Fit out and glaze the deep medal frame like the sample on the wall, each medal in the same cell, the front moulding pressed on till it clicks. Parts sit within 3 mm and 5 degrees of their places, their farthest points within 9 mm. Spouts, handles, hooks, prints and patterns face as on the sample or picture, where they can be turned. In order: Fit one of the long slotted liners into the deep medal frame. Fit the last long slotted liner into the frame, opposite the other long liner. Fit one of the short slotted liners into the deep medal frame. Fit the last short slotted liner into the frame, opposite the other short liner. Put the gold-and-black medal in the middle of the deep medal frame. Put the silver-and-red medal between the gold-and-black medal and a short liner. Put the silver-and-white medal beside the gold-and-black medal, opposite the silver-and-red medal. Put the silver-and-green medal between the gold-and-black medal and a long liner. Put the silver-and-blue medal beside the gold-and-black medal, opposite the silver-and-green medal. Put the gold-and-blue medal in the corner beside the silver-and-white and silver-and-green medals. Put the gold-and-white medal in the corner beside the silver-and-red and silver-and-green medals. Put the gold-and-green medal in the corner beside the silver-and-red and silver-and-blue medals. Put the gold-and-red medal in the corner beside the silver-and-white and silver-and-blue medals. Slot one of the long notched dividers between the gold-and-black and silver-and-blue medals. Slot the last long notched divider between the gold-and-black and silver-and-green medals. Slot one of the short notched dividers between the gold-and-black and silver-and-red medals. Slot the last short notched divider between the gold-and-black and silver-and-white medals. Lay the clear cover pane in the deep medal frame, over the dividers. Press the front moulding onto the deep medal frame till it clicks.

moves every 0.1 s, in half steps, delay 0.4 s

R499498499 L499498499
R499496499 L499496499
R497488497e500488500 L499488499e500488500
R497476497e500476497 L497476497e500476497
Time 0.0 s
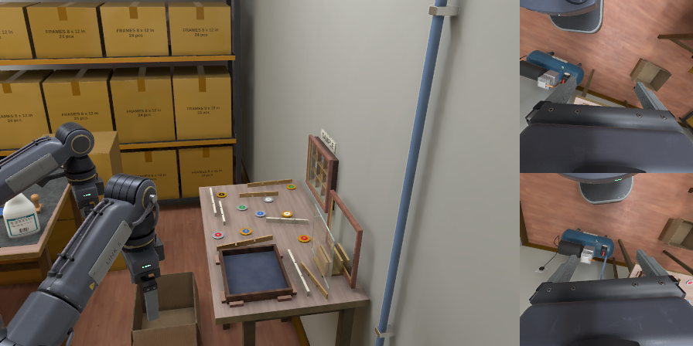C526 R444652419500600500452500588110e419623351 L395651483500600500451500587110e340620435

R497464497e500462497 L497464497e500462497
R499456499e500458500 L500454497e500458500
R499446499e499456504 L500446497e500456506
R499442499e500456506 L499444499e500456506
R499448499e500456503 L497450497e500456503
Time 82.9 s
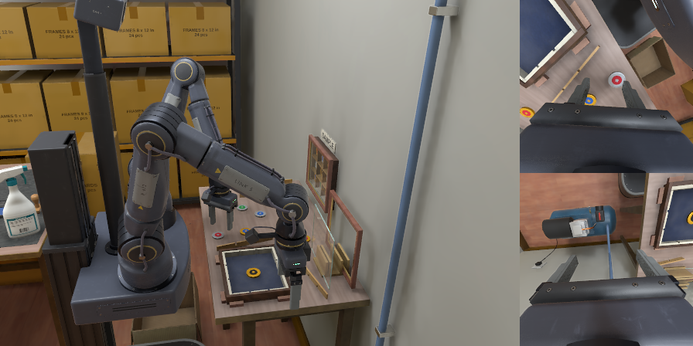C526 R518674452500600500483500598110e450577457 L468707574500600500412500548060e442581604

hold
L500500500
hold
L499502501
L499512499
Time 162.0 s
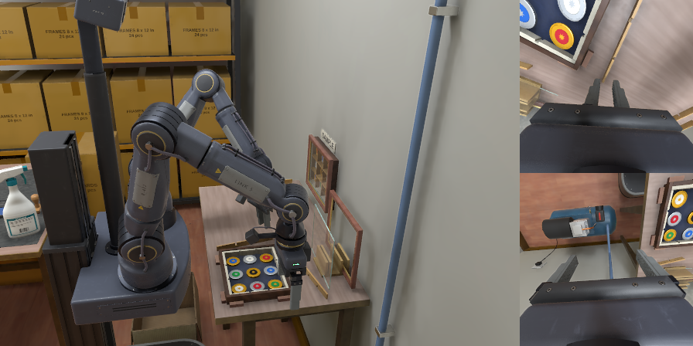C526 R518674452500600500483500598110e450577457 L507705574510599508440499580022e458590604

L506498639499514504500e472524563
L508498640499516504500e475530560
L506498639499516501500e481532555
L508498640499514501500e487536549
L507498636499514504500e494542548
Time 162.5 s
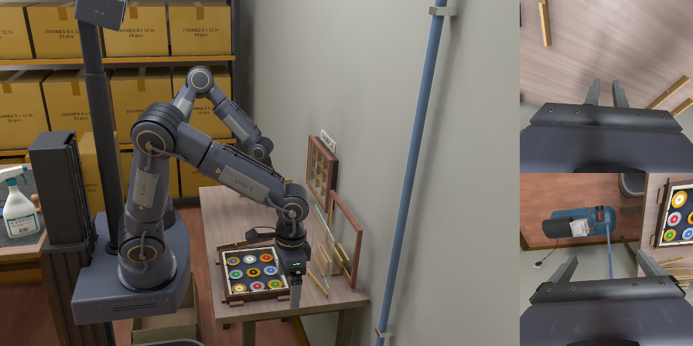C526 R518674452500600500483500598110e450577457 L509704610507600505450499587022e449593622

L508498637499514504500
L507498636500514503500
L507498630500514503500
L505502617500514503500
L504518582500512503500
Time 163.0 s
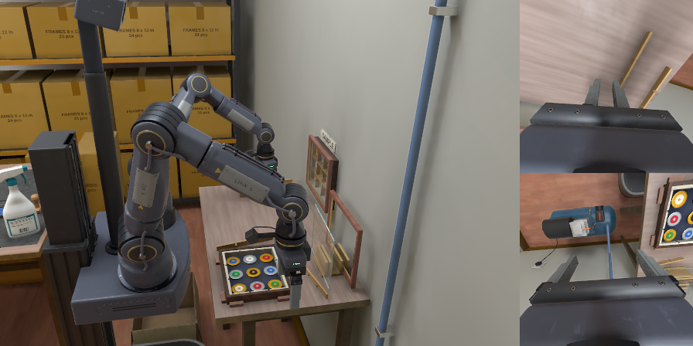C526 R518674452500600500483500598110e450577457 L510704647504600502462500592022e444602636

L502532551500508503500
L500538523500506503500
L498534507500504500500
L500520500
L499506499
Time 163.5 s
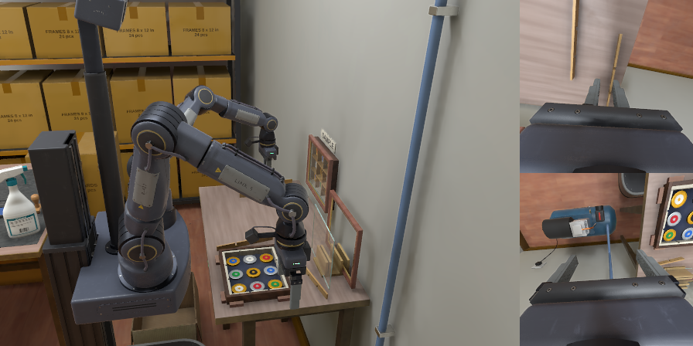C526 R518674452500600500483500598110e450577457 L512706677501600500473500596022e446616645

hold
L499498499
L500498500
L501510499
L500522497
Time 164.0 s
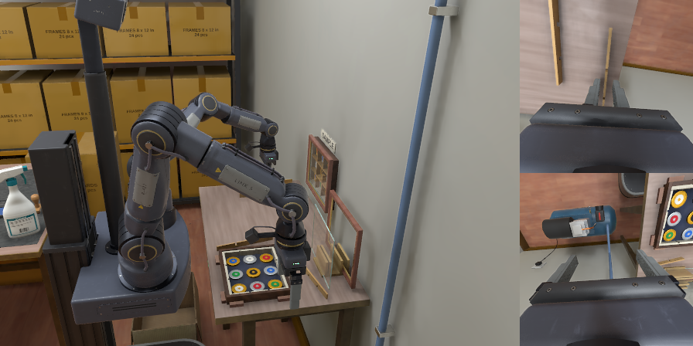C526 R518674452500600500483500598110e450577457 L512713681500600500476501597022e448622647

L500528497
L499526499
L499516499
hold
hold
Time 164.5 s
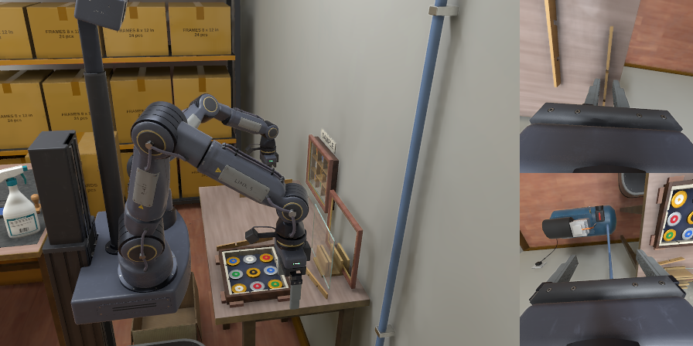C526 R518674452500600500483500598110e450577457 L512716681500600500476500597022e449623647

L499498499501500501478
hold
hold
hold
hold
hold
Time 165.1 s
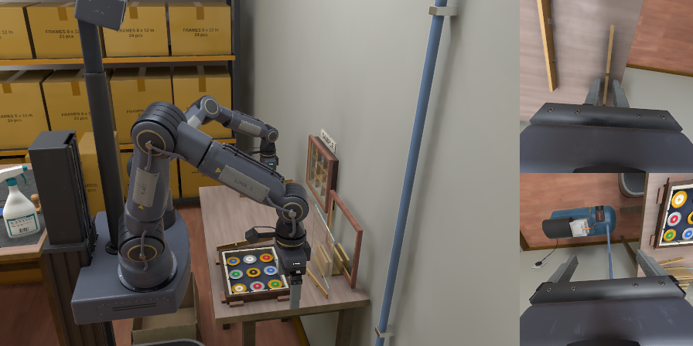C526 R518674452500600500483500598110e450577457 L512719681500600500476500597022e450625648

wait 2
L497482500
L497462500
L499442499499498499500
L499434490500494500500e486470494
L498444458500482500500e483454483
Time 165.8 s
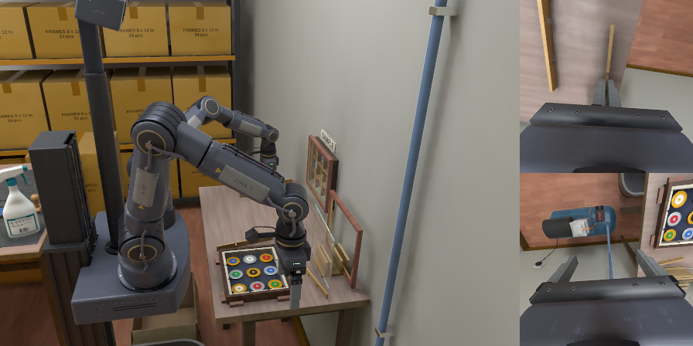C526 R518674452500600500483500598110e450577457 L512719681500600500476500597003e450625647

L494460416500470500500e485440473
L492478382500466500500
L491492367500464500500
L491500361500464500500
L491500361500464500500
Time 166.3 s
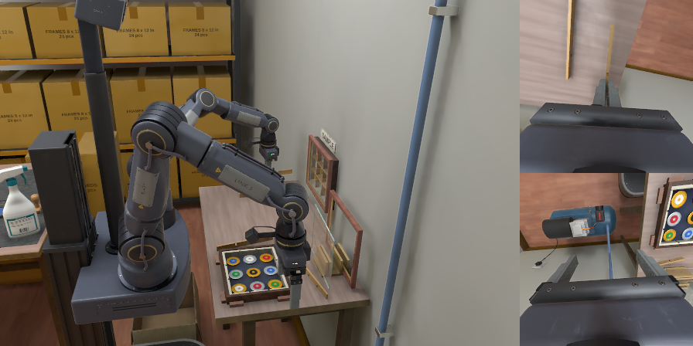C526 R518674452500600500483500598110e450577457 L512706675500600500468500595003e447617645

L489500360500464500500
L489500357499464499500
L489500363499464499500e516472454
L491500361500464500500e522478451
L491500358500462500500e528480445
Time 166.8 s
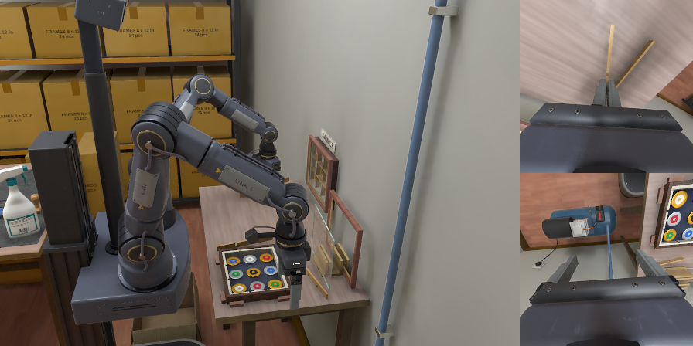C526 R518674452500600500483500598110e450577457 L511704641500600501440499580003e446602634

L489500360500462500500e531482440
L489500363500464500500
L491500361499464499500
L489500360499462499500
L489500357500462500500
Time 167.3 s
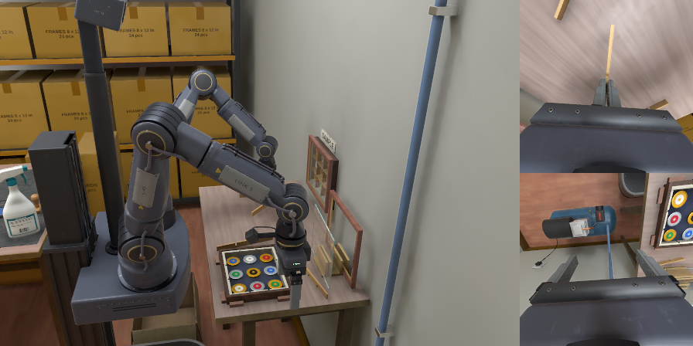C526 R518674452500600500483500598110e450577457 L509705605500600502417499556003e452594620

L491500364500464500500
L489500360500464500500e530506413
L489500360499464499500e525510411
L491500364499464499500e521512407
L491500373499466499500e515512407
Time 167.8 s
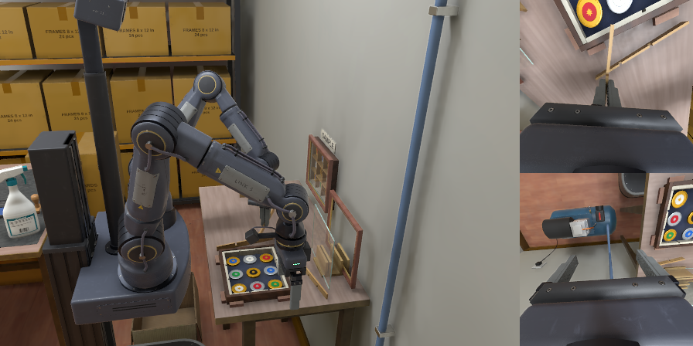C526 R518674452500600500483500598110e450577457 L507705573500600502405499530003e460591601

L490502381500468500500e511516411
L491508411500474500500e508518431
L495516441499480499500e508518451
L498522472499486499500e509516472
L499524490500490500500
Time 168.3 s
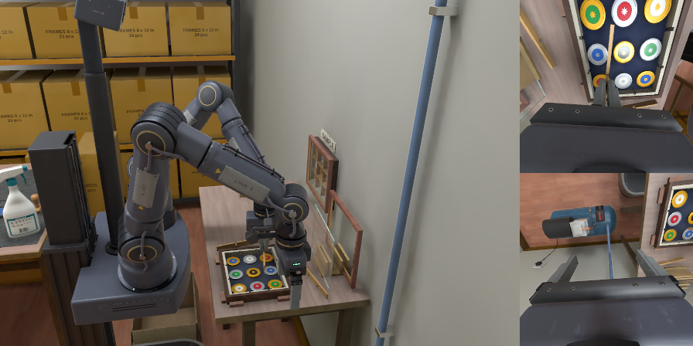C526 R518674452500600500483500598110e450577457 L505706534500600502400500496003e467593577

L497514500
hold
L497498503499500499500
hold
hold
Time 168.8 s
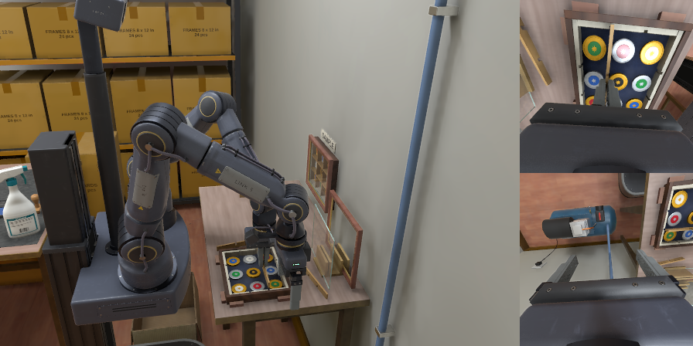C526 R518674452500600500483500598110e450577457 L505710523499600503402500482003e469597565

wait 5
L499502501
L499506501
L499508501
L499506501
L499504501
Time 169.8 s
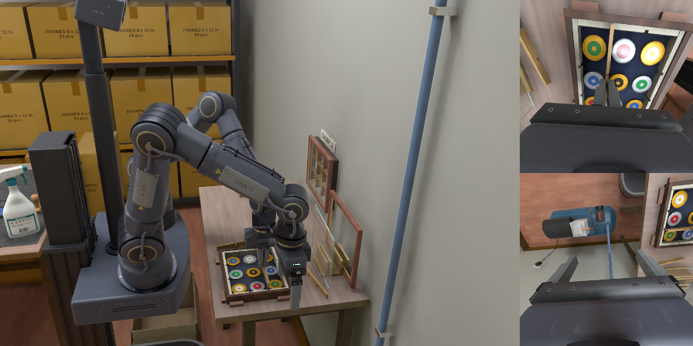C526 R518674452500600500483500598110e450577457 L505711523500600502402500482003e469597564

L499506501
L499508501
L499508501
L497506503
L499498501500500500500
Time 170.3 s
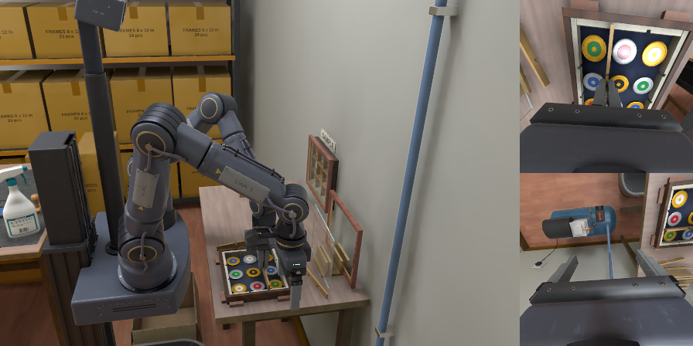C526 R518674452500600500483500598110e450577457 L505712523500600502402500482003e470598564

hold
hold
hold
hold
hold
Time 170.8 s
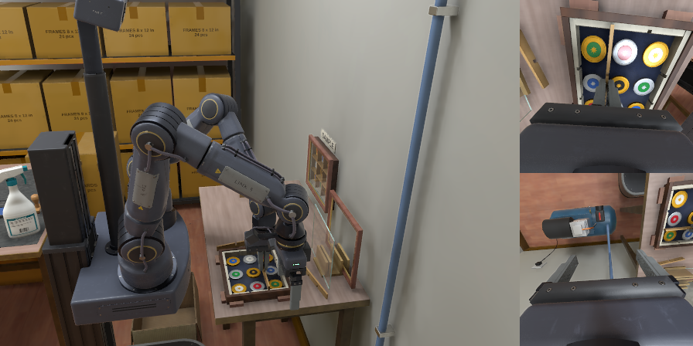C526 R518674451500600500483500598110e450577457 L505713523500600502402500482003e470599564

L496498501
L494496503
L493496501
hold
L496500501
L497504503
L497506503
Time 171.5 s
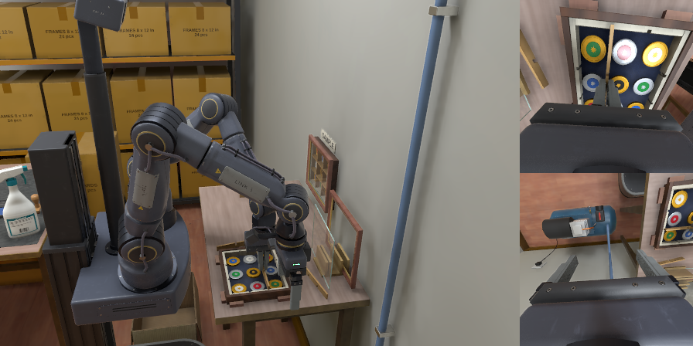C526 R518674452500600500483500598110e450577457 L505713523499600502402500482003e470598564

L499504501
L499504501500500500500
hold
L499498501
hold
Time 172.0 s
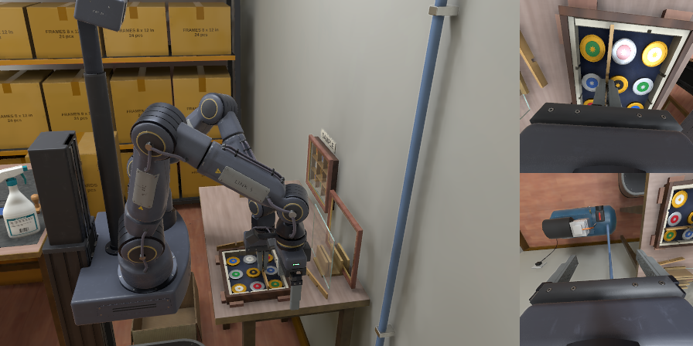C526 R518674452500600500483500598110e450577457 L504713523500600502402500482003e470598563

hold
hold
hold
hold
hold
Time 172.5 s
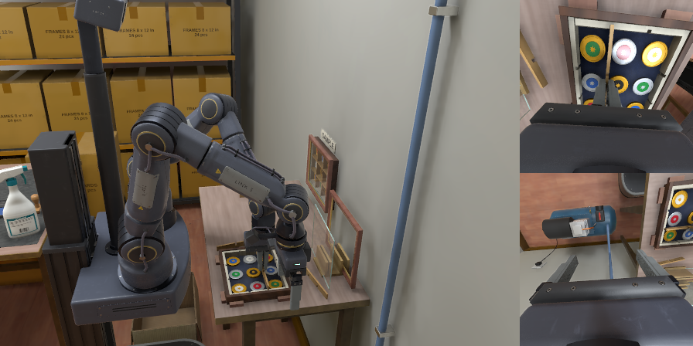C526 R518674451500600500483500598110e450577457 L505713523499600502402500482003e470598563

L499496501
L501496501
hold
L499500501
L496502501
L497504503
L499504501
L499506501
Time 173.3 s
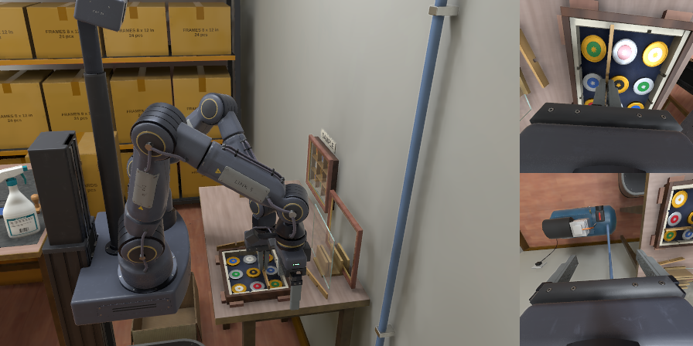C526 R518674452500600500483500598110e450577457 L505713523499600502402500482003e470598563

hold
L499498501
hold
hold
hold
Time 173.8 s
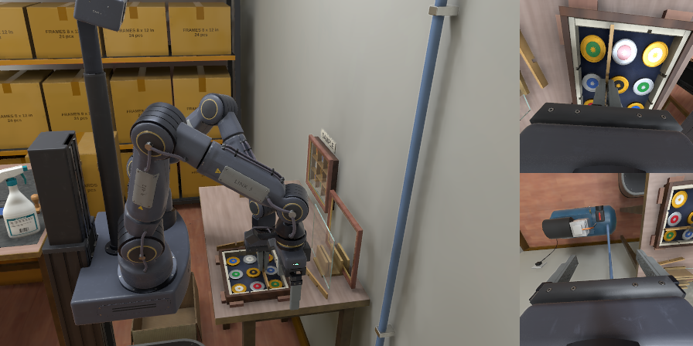C526 R518674452500600500482500598110e450577457 L505714523499600502402500482003e470599563

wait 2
L499506501499500499500
L500512503497500500500
L499516504497500500500
L497514503
L499508501
